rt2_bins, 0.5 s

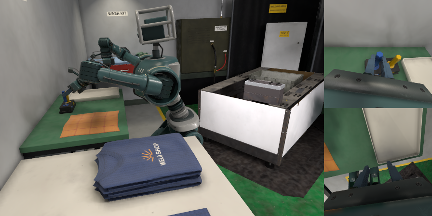R 299 -242 149, 0 -2 -100, -1 -100 2, 50. L 543 -88 103, 81 -22 -54, -26 -96 0, 17. Base. Camera 228 1164 455, -17 -91 -36, -98 20 -4

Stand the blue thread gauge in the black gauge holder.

0 128 128 128 128 128 128 138 128 128 118 128 128 128 255 128 128 128
